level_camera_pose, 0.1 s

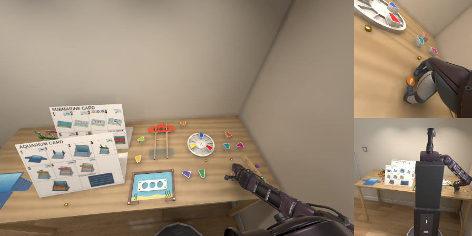R 321 767 295, 0 100 0, 30 0 96, 18, tips 14 19 90, 14 60 91, 5 37 62, -9 34 56, -18 33 50. Base. Camera 764, 0 71 70, 100 0 0
R580692324500600500530500596018t500500500i500500500m500500500r500500500l500500500 B500500500

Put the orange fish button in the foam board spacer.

R580692324500600500530500596019t499499500i499501502m499500500r500499500
